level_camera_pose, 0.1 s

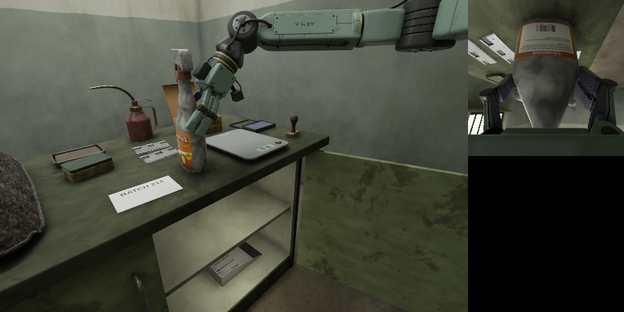R -114 138 528, -57 77 -30, 47 0 -88, 101. Camera 824, -1 39 92, 100 4 0
R472534382443577470547500412101

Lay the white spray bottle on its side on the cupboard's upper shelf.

R472534382443577470549503413092
